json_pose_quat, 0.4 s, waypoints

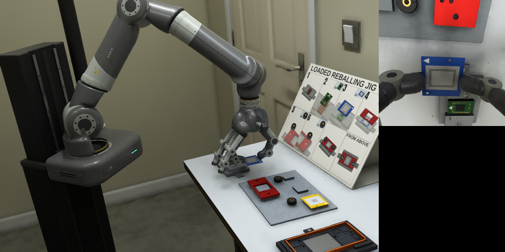R 554 186 55, -3 -4 -100, -71 -71 5, 40, tips 0 -32 157, 30 109 168, 0 31 160, -30 109 168. Base. Camera 1036 -916 644, -50 79 -35, 86 49 -13
{"arm": {"position": [0.554, 0.186, 0.055], "rotation": [0.022, 0.924, -0.383, -0.006], "gripper": 0.040, "thumb": [0.000, -0.032, 0.157], "index": [0.030, 0.109, 0.168], "middle": [0.000, 0.031, 0.160], "ring": [-0.030, 0.109, 0.168]}, "base": [0.000, 0.000, 0.000]}

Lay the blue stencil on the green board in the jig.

{"arm": {"position": [0.475, 0.211, 0.055], "rotation": [0.008, 0.927, -0.376, -0.003], "gripper": 0.025, "thumb": [0.000, -0.030, 0.157], "index": [0.030, 0.110, 0.168], "middle": [0.000, 0.027, 0.158], "ring": [-0.030, 0.110, 0.168]}}
